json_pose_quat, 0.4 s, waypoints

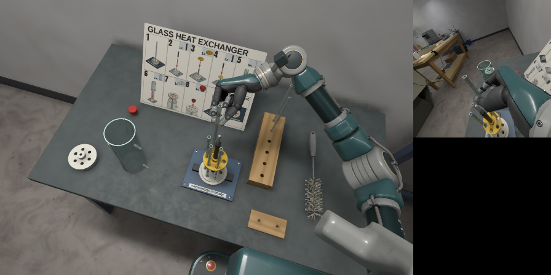R 409 225 328, -84 14 -53, 17 99 -1, 0, tips 15 34 124, 16 54 126, 7 45 62, -10 42 56, -22 42 51. Base. Camera 52 172 918, 45 10 -89, 29 -96 4
{"arm": {"position": [0.409, 0.225, 0.328], "rotation": [0.485, -0.074, -0.870, -0.039], "gripper": 0.000, "thumb": [0.015, 0.034, 0.124], "index": [0.016, 0.054, 0.126], "middle": [0.007, 0.045, 0.062], "ring": [-0.010, 0.042, 0.056], "little": [-0.022, 0.042, 0.051]}, "base": [0.000, 0.000, 0.000]}

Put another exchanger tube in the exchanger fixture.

{"arm": {"position": [0.409, 0.225, 0.259], "rotation": [0.486, -0.074, -0.870, -0.039], "thumb": [0.016, 0.048, 0.120], "index": [0.019, 0.042, 0.122], "ring": [-0.010, 0.042, 0.057], "little": [-0.021, 0.042, 0.051]}}
